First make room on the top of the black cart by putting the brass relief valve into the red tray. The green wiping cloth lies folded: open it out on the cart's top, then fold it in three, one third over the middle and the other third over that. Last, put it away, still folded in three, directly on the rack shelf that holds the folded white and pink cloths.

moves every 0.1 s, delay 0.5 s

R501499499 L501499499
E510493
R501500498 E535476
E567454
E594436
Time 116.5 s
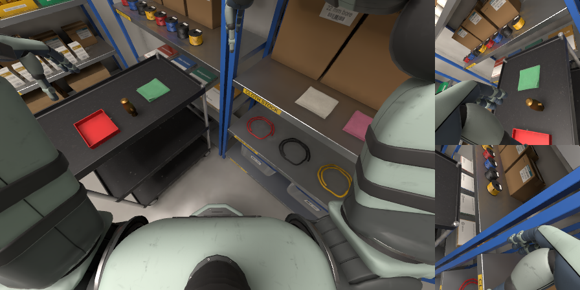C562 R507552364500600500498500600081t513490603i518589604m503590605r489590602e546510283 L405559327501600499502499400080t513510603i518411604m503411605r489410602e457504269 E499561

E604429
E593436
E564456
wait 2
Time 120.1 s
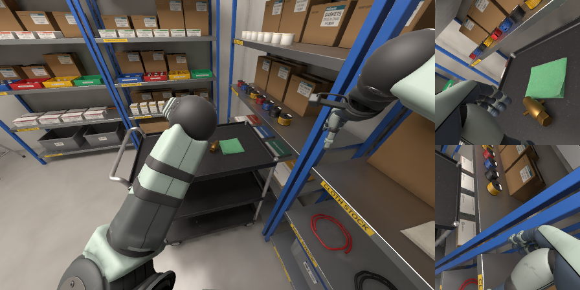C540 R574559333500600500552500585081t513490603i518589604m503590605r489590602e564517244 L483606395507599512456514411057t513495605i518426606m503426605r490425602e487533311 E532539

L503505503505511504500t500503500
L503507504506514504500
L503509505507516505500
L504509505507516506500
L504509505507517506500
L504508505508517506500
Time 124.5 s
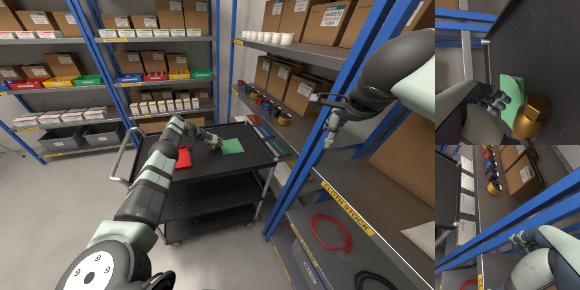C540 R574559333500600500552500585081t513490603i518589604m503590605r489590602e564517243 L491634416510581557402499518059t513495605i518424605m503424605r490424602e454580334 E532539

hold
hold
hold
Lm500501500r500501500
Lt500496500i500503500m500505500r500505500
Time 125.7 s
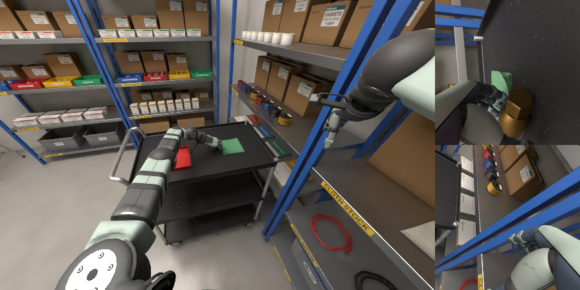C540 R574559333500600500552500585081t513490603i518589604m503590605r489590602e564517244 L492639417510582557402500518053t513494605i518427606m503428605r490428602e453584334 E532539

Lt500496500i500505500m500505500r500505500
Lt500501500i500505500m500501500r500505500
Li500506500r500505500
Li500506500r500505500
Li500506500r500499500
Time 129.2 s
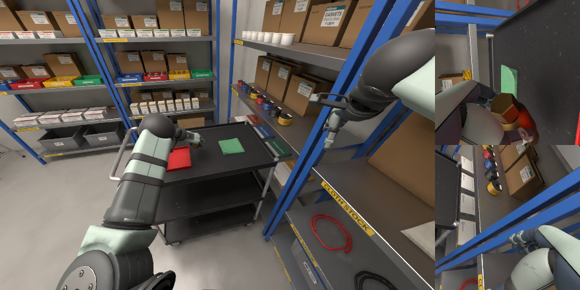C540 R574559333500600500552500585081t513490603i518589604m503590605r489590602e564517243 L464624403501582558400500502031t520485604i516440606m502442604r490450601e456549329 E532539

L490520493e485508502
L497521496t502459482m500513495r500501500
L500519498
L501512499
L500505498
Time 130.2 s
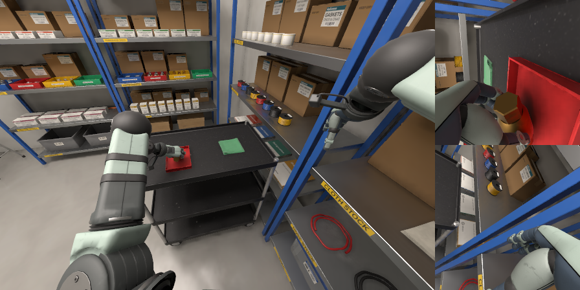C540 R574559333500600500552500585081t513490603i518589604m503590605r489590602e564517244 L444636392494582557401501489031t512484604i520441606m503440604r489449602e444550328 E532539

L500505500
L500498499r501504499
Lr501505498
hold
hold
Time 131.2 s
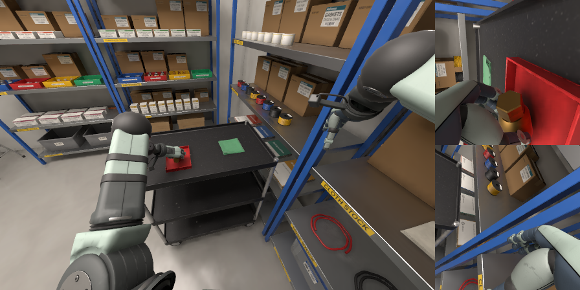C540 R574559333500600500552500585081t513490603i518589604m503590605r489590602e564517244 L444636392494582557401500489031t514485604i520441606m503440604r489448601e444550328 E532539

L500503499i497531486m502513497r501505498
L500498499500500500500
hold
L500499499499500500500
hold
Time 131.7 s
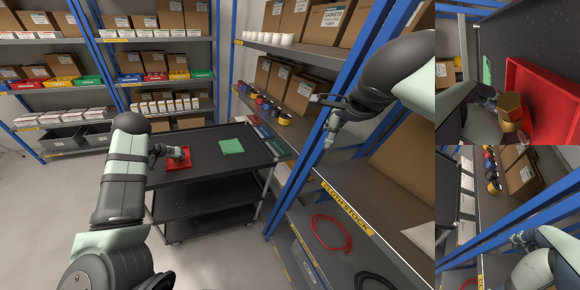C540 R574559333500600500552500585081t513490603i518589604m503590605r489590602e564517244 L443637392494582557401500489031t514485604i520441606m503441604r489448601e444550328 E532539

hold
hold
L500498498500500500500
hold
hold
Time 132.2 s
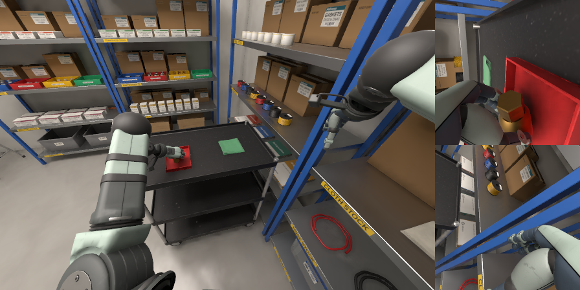C540 R574559333500600500552500585081t513490603i518589604m503590605r489590602e564517244 L443637392494582557401500489031t514485604i519440606m504440604r489449601e443550328 E532539

hold
hold
L500498498500500500500
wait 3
L501499499t501473492i498520493m500507498r501502499
Lt500495500i499503500m500501500r500501500
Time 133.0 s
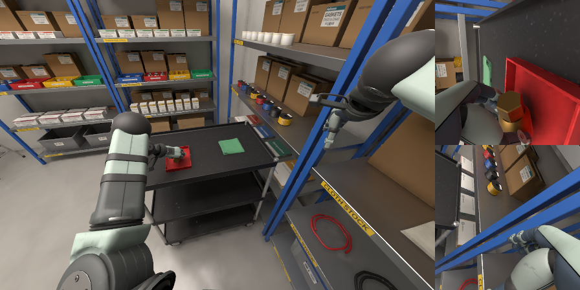C540 R574559333500600500552500585081t513490603i518589604m503590605r489590602e564517244 L443636392494581558401500489031t514485604i519440606m504440604r489449601e443550328 E532539

L500499498t500501500i500499500m500499500r500499500
hold
Lt500499499i500500499m500499500r500498500
Lt500500499i500500499m500499500r500498500
Lt500503499i500497499m500496500r500495500
Lt499505500i499493500m500492501r500488501
Lt499506501i499492500m500489501r500485501
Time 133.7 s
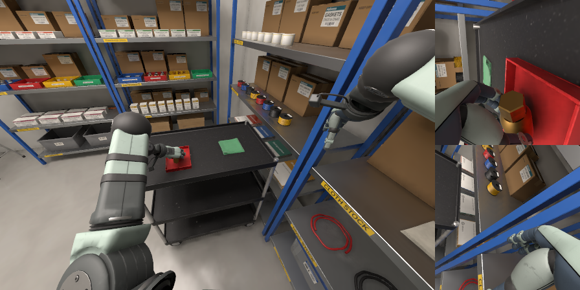C540 R574559333500600500552500585081t513490603i518589604m503590605r489590602e564517244 L443637392494582558401501489036t514487605i519438606m504439604r490449601e444550328 E532539

Lt499505501i499493500m500490501r500486501
Lt499502500m500494500r500491500
Lm500499500
Lr500498500
Lm500502500
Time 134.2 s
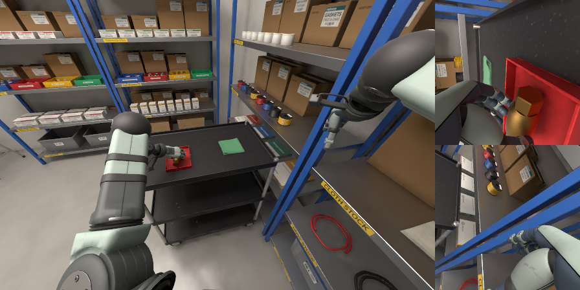C540 R574559333500600500552500585081t513490603i518589604m503590605r489590602e564517244 L443636392494582558401501489048t514492604i518432606m504431605r490437602e444550328 E532539

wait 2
L501489499499499500500
L501478499
L502468499
L504463500t500497501i500501500m500502500r500502500
L510468501499496499500t500494501i500505500m500505500r500505500
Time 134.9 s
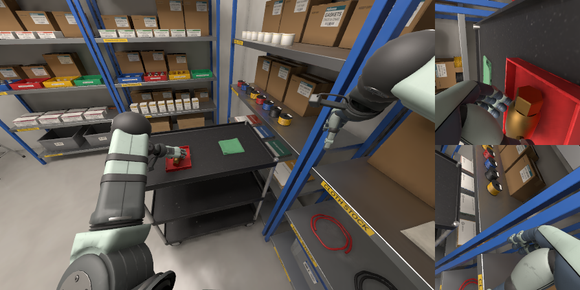C540 R574559333500600500552500585081t513490603i518589604m503590605r489590602e564517244 L443636392494582558401501489053t513494604i518428605m504427606r489428602e444550328 E532539

L515479502497491497500t500495500r500505500
L519489504496487494500i500505500m500505500r500505500
L522495505496484493500t500497500i500504500m500504500r500504500
L524498506496483493500t500496500m500502500
L526500506496483493500t501484498i500509499m500505499
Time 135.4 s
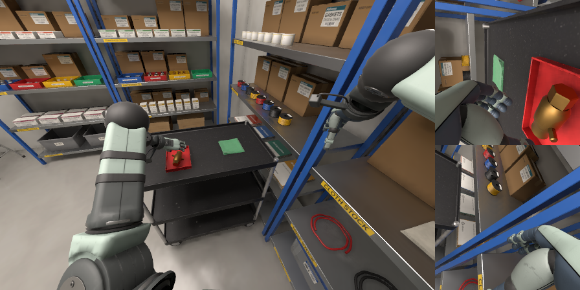C540 R574559333500600500552500585081t513490603i518589604m503590605r489590602e564517244 L445622393493583556401501486049t513491605i518430605m504430606r490430602e447540324 E532539

L527501506495483493500t500499500i500501500m500501500
L527501505495483493500
L526501506496483493500
L526501506496483493500
L526502506495483493500
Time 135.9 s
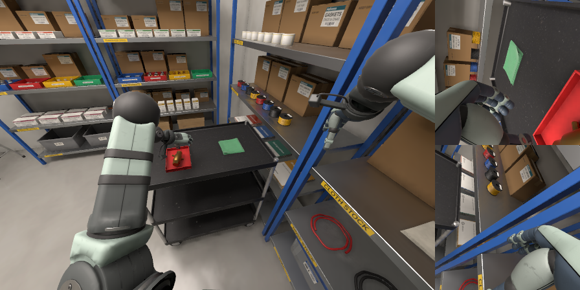C540 R574559333500600500552500585081t513490603i518589604m503590605r489590602e564517244 L457619396488588547410510458034t513483604i518437605m504436605r490435602e457535321 E532539

L526502505495483493500
L526501505496483493500
L526501506496483493500
L526501506495483493500
L526501506495483492500
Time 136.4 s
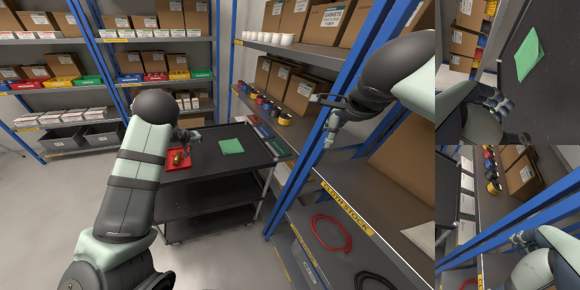C540 R574559333500600500552500585081t513490603i518589604m503590605r489590602e564517244 L471621400487593534429516431037t513485605i518436605m504436606r490436602e469533318 E532539

L526501506496483492500
L526502506496483493500
L526502505496483493500
L525501505496483493500
L524502505495484493500
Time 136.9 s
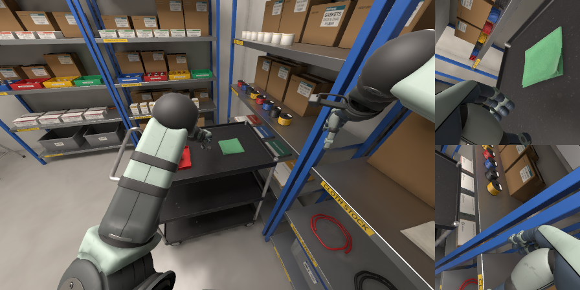C540 R574559333500600500552500585081t513490603i518589604m503590605r489590602e564517244 L485622403491597522457516411037t513486605i518436605m504436606r490436602e478535316 E532539

L523504505496485494500
L523510505497490496500
L523515504499495498500
L520516503
L516513502
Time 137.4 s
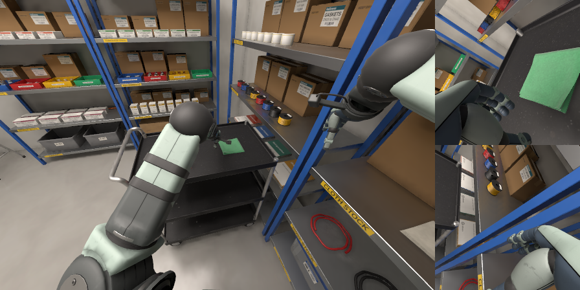C540 R574559333500600500552500585081t513490603i518589604m503590605r489590602e564517244 L497624407497599513486513402037t513486605i518436605m504436606r490436602e484539316 E532539

L508507500
hold
hold
hold
L500499499
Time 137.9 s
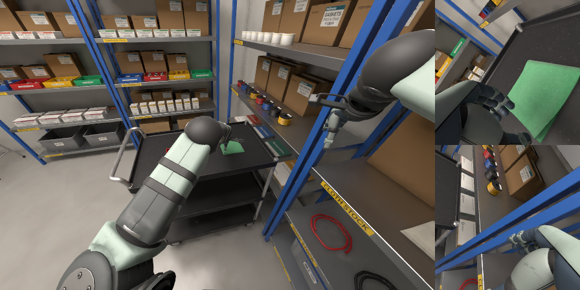C540 R574559333500600500552500585081t513490603i518589604m503590605r489590602e564517244 L509631409501600509499509400037t513486605i518436605m504436606r490436602e490550319 E532539

L500503499
L500510499
L500514499
L500515498501501501500
L500511498
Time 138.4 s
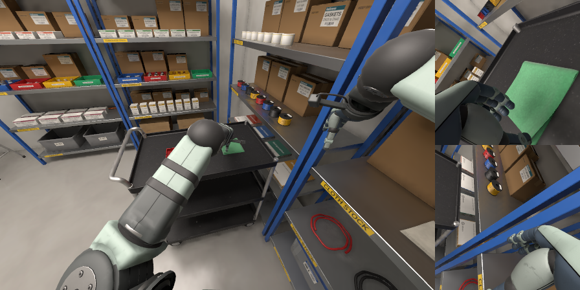C540 R574559333500600500552500585081t513490603i518589604m503590605r489590602e564517244 L510632410501600510499510400037t513486605i518436605m504436606r490436602e491550319 E532539

hold
hold
hold
hold
L499499499
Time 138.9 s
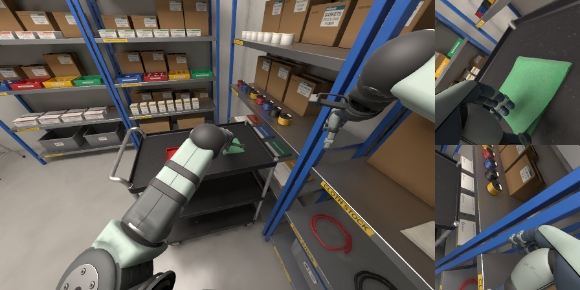C540 R574559333500600500552500585081t513490603i518589604m503590605r489590602e564517244 L510639409500599510498510401037t513486605i518436605m504436606r490436602e492555321 E532539

hold
hold
L500499499
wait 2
Lt500498500i500502500m500502500r500502500
Lt500495500i500505500m500506500r500505500
Li500505500
Lt500495500i500505500m500506500r500505500
Lt500495500i500505500m500506500r500505500
Lt500495500i500505500m499506500r500505500
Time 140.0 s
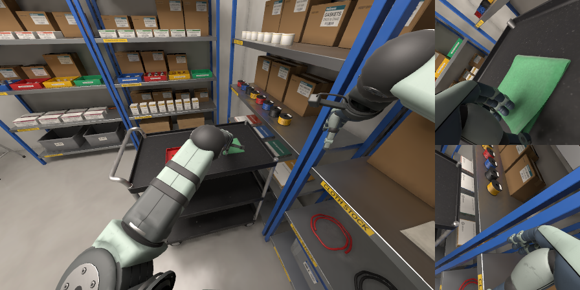C540 R574559333500600500552500585081t513490603i518589604m503590605r489590602e564517244 L510639410500599510498510401037t513486605i518436605m504436606r490436602e492555321 E532539

Lt500495500i500506500m499506500r500505500
Lt499495500i500506500m500506500r500505500
Lt499495500i500506500m500506500r500505500
Lt500495500i500506500m500506500r500505500
Lt500494500i500506500m500506500r500505500
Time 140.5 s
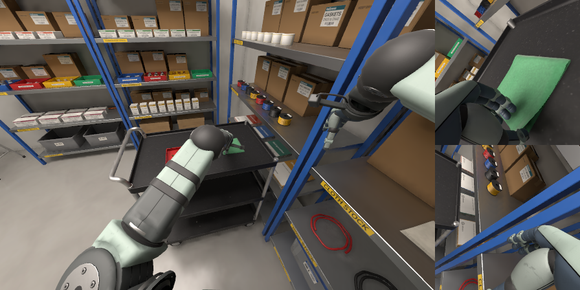C540 R574559333500600500552500585081t513490603i518589604m503590605r489590602e564517244 L510639410500599510498510401022t513479605i518444605m504445606r490443602e492555321 E532539

Lt500494500i500506500m500506500r500505500
Lt500494500i500507499m500506500r500505500
Lt500494500i500507498m500506499r500505500
Lt500493499r500505500
Lt500491499i500502500m501503499r500506500
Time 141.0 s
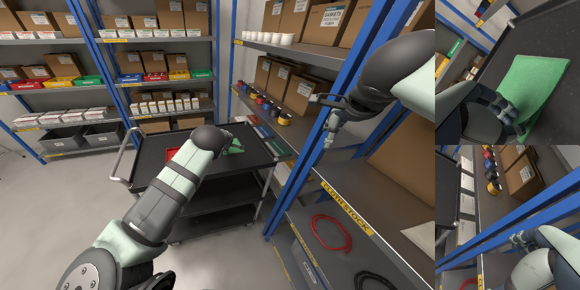C540 R574559333500600500552500585081t513490603i518589604m503590605r489590602e564517244 L510639410500599510498510401005t513471605i518453606m503454606r490451602e492555321 E532539

Lt502479492i498510496m501508496
Rt500502501i500498501m500498500r500498500 L500497499t504464481i497519490m502513493
R497502501502500503500t500505501i500495501m500495500r500495500 L503489499t507453469i496526484m503517489
R493505504504500506500t500508501i500492501m500492500r500492500 L508479500
R490508506506501509500t500510500i500491500m500490500r500490500 L513468501500499500500t509461473m503515490
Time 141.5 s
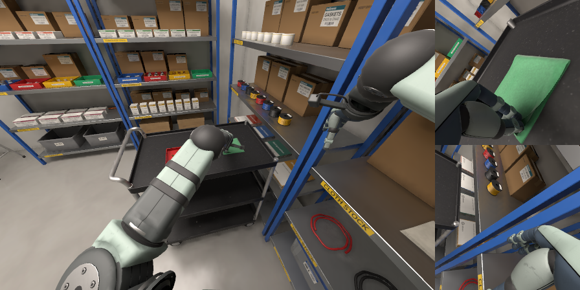C540 R574559333500600500552500585081t513490603i518589604m503590605r489590602e564517244 L510639410500599510498510401000t513468606i518459605m503459607r489458602e492555321 E532539

R487510509508501512500t500510500i500490500m500489500r500490500 L516461502i496523485
R485512511510501514500t500510500i500490500m500489500r500489500 L517457502
R483512512511500515500t500511500i500490500m500489500r500489500 L516457501t502509503i500495502m501498499r500496500
R483512512511500515500t500511500i500489500m500489500r500489500 L512458499t502510503
R483513512510501515500t500511500i500489500m500489500r500489500 L507460497499499500500
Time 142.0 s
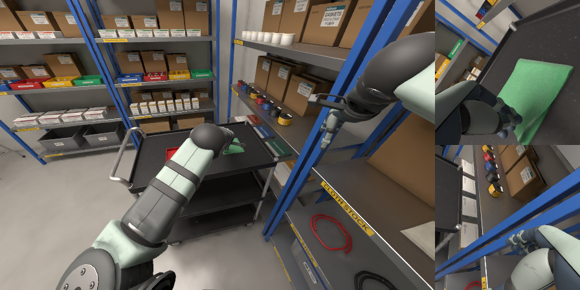C540 R572561335494600503552500585074t513496605i518582606m503583605r490583602e568518243 L512633410500599510498510401000t511456603i518462604m502460606r489462602e492552319 E532539

R482513512510501516500t500510500i500489500m500489500r500489500 L498465493497497500500
R481513513510500516500t500510500i500495500m500495500r500495500 L491469490495496499500t501501500i500503499m500502499
R482514513511500515500t500503500i500494500m500495500r500495500 L487472487495495499500t500502499i500502499
R482514513511501515500t500503500m500496500r500496500 L486473487495495500500t499508501i501498501m500500499
R482514512510501515500t500503499i500497499m500498499 L486473486495496500500i501498501m500499500
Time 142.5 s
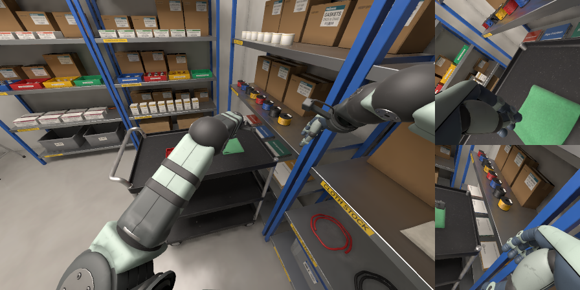C540 R562567342469593521553499585041t513512604i518565606m503566605r490566602e580525243 L519611412500599510499510401000t512456603i518459605m503458606r489459602e492545315 E532539

R482514512510501515500t501514496i500492497m500496498 L486473486495496500500t499505501i501498501m500499500
R481514513510501515500t500502500i500499500m500499500 L486473486495495499500t499503500i501499500m500501500
R482514513510500515500t500504499i500498500m500499500 L485473487495495499500t498503500m500501500
R481514513511500515500t501509497i500494499m500496500 L486473487495496500500i501498501
R481514513511501515500t500496501i500502500m500500501e507536515 L486473487495496500500i502497501
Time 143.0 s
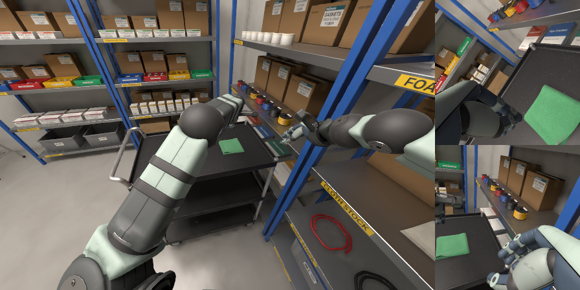C540 R552574351445574538555498584021t513522605i518555606m503556605r490556602e590536246 L515595406501600502507502400000t511457601i519460605m503459605r489458602e489535311 E532539

R481515513510501515500i500504501 L486473487495495499500m500499500
R481515513510501515500 L485473487495495499500t497503500
R481514513511501515500 L485473486495496500500
R481514513511500515500i500501500 L486474486495496500500
R482513512510500514500 L488477488496496500500i502497501
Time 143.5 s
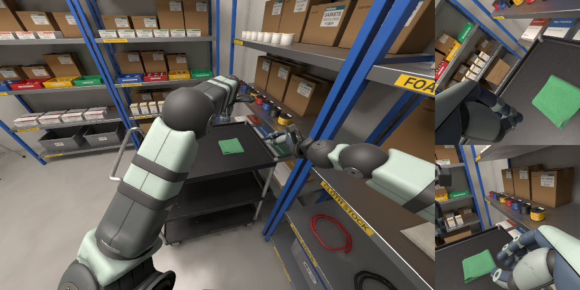C540 R541581358428548550556499583005t514533602i518548604m503552604r490555602e595551253 L508581399502600492515492401000t512458600i520461605m503460605r489458602e484527306 E532539

R484512511508501513500 L491482491497497500500
R488509508507501510500 L495490494i502496501
R491506505505500507500 L498496497
Lm501500500
R499500499
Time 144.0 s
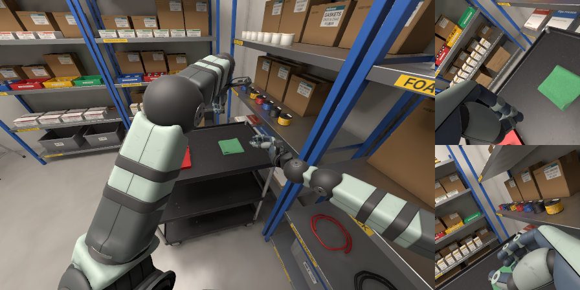C540 R531588366419516557557499582017t513524604i518554605m503554606r490555602e593570261 L501567392504599484523483404000t512459600i520461605m503459605r489458602e480522303 E532539

Lt496503500
hold
hold
Li502496501
R500498498 L500500498
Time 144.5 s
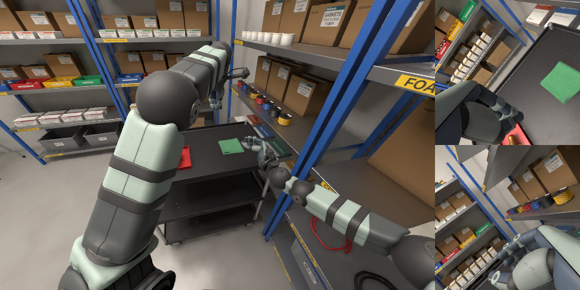C540 R526591370419500558558500581018t513524604i518554605m503554606r490555602e589578265 L499564391504598482525481405000t512459600i521461605m503459605r489458602e480522303 E532539

R500498497
Lt495503500
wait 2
L503506503502502500500t495505501i503494502m500498500r500498500
L507515509505504500500t495515502i504486503m500490501r500491500
L510524516508507501500t495525502i503477504m499481501r500482501
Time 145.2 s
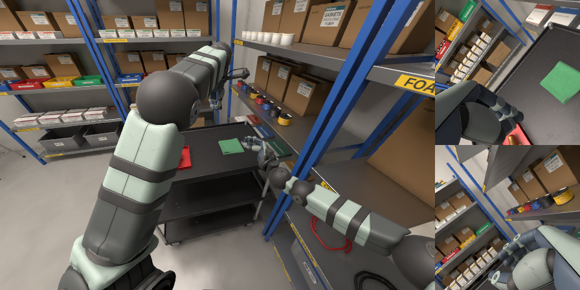C540 R526591370419500558558500581018t513524604i518554605m503554606r490555602e589578265 L499564391504598482525481405000t512460599i521461604m503460605r489458602e480522303 E532539

L513530520510509501500t495527502i501478503m499477502r500480500
L516535523511511501500t499517501i499484501m500485500r500487500
L516538524512511501500t501507501i497492499r500493499
L514541521512510501500t502501501i497495499
L511544516511509501500t503499501i498498499
L508546510i498501499e512523512
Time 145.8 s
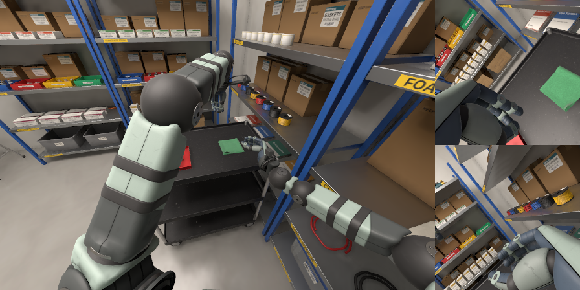C540 R526591370419500558558500581018t513524604i518554605m503554606r490555602e589578265 L502572397502599490518490402017t508476601i524446608m503447606r489445603e481524305 E532539

L505548504502502500500t502499501i498502498
L502550500
L500550498t501499501
L500550497i499500500
L500548497t501499501
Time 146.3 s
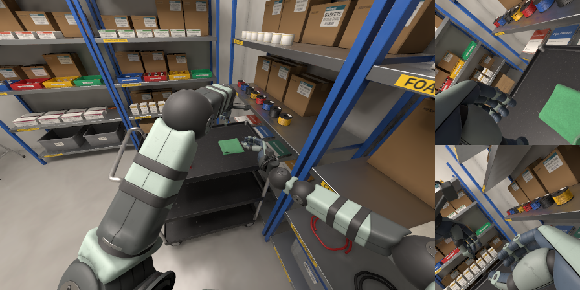C540 R526591370419500558558500581018t513524604i518554605m503554606r490555602e589577265 L509594409500600509500509400040t509487603i521433608m503436605r489435602e486534311 E532539

L500541497i499501500
L500533498t501500501
L501525498t501500500
L500519498
L500515498
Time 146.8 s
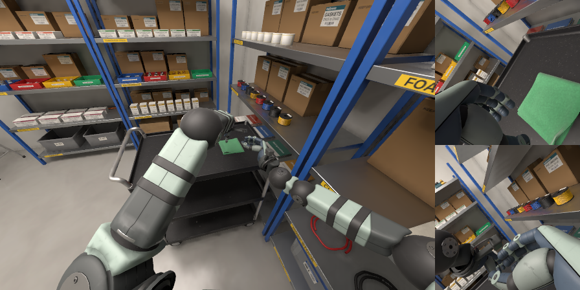C540 R526591370419500558558500581018t513524604i518554605m503554606r490555602e589577265 L510621409500600509499509400038t511486604i519435606m503436605r489435602e490545317 E532539

L500513498
L500507499
L500501499
hold
hold
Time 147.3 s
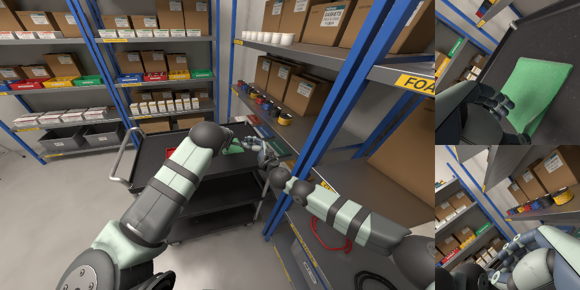C540 R526591370419500558558500581018t513524604i518554605m503554606r490555602e589577265 L510637409500600510499510400037t512486604i518436606m503436605r489435602e491554320 E532539

hold
hold
hold
L500498499
hold
hold
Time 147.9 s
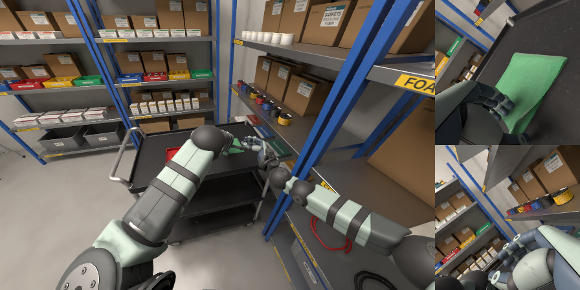C540 R526591370419500558558500581018t513524604i518554605m503554606r490555602e589577265 L510640409500600510499510400037t512486604i518436606m503436605r489435602e492555321 E532539

hold
L500500498501500499500
L500502498
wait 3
Lt500497500i500505499m500504500r500503500
Lt500495500i500507499m500505500r500505500
Lm500505500r500505500
Lt500496500i500504500m500506500r500505500
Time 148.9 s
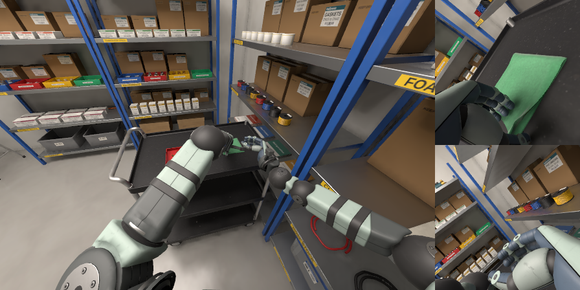C540 R526591370419500558558500581018t513524604i518554605m503554606r490555602e589577265 L510641409501599510499510401037t512486604i518436606m503436605r489435602e492555321 E532539

Lt500496500i500504500m500506500r500505500
Lt500496500i500504500m500506500r500505500
Lt500496500i500504500m500506500r500505500
Lt500496500i500504500m500506500r500505500
Lt500496500i500504500m500506500r500505500
Lt500495500i500504500m500506499r500505500
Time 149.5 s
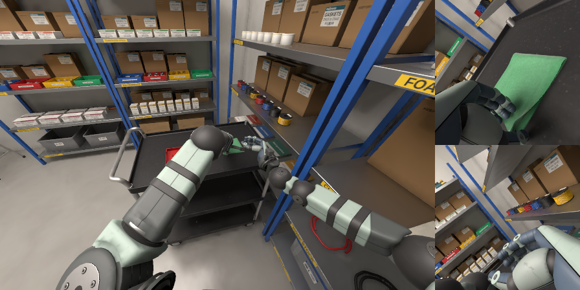C540 R526591370419500558558500581018t513524604i518554605m503554606r490555602e589577265 L510641409501599510499510401025t512480604i518443605m503443606r489441602e492555321 E532539

Lt500495500i500504500m500506499r500505500
Lt500495500i500504500m500506500r500505500
Lt500495500i500505500m500505500r500505500
Lt500495500i500505500m500505500r500505500
Lt500495500i500505500m500504500r500505500
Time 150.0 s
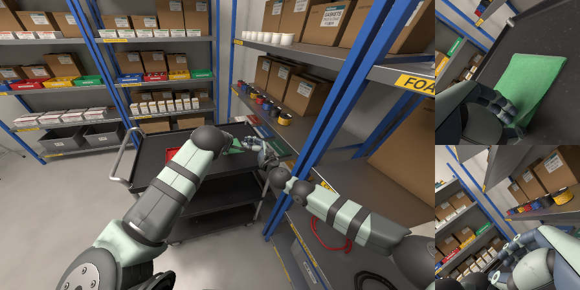C540 R526591370419500558558500581018t513524604i518554605m503554606r490555602e589577265 L510641409501599510499510401011t513475605i518449605m503452606r489449602e492555321 E532539

Lt500494500i500505499r500505500
Lt500493499i500506498r500504500
Lt500492499i500504499
Lt501488496i499506498m501505497
Lt501481492i498511496m501507496
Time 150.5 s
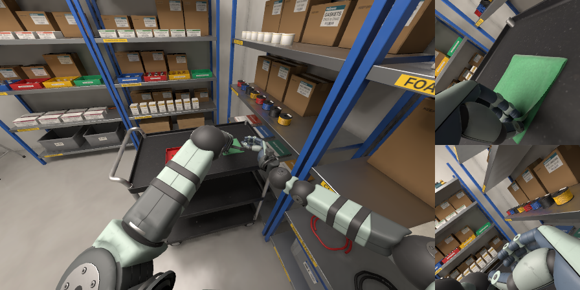C540 R526591370419500558558500581018t513524604i518554605m503554606r490555602e589577265 L510640409501599510499510401000t513469605i518456606m503459606r489457602e492555321 E532539

Lt502475489i498514494m501509495
hold
hold
hold
hold
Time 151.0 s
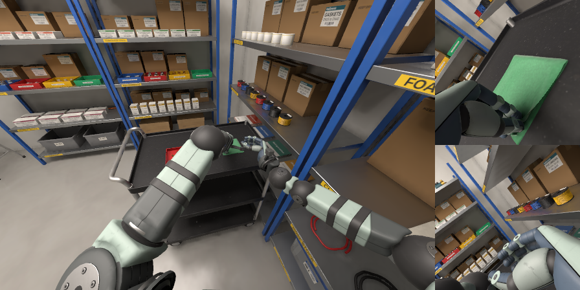C540 R526591370419500558558500581018t513524604i518554605m503554606r490555602e589577265 L510640409501599511499511401000t513467606i519457606m503460607r489462602e492555321 E532539

L500499499i502514494
L502492499
L504484500
L506478500
L507476500m500507496
L506478500
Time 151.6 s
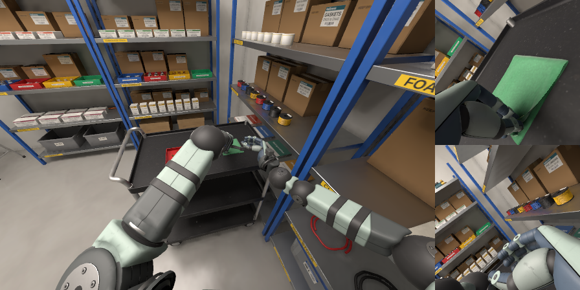C540 R526591370419500558558500581018t513524604i518554605m503554606r490555602e589577265 L510640409501599510499510401000t513467606i516457606m504460606r489462602e492555321 E532539

L505483499500500501500
L503490499
hold
hold
hold
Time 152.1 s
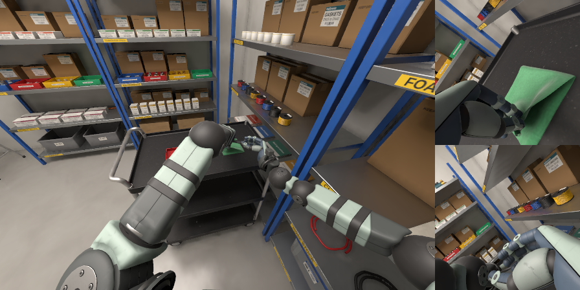C540 R526591370419500558558500581018t513524604i518554605m503554606r490555602e589577265 L513631410501599510499510401000t515466606i521457606m503462605r489462602e492551319 E532539

hold
hold
L499499498
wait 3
L503489501
L506479503
L509469504
